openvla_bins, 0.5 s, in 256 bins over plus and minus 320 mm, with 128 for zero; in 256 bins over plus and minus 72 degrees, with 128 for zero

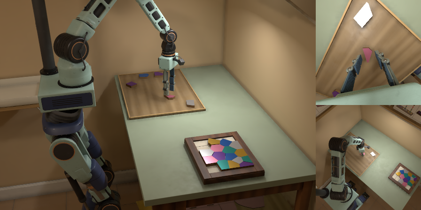R 56 -80 1968, 3 88 47, -48 42 -77, 49. Base. Camera 907, -3 -88 -47

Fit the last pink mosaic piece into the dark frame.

128 136 132 128 127 128 74 128 128 128
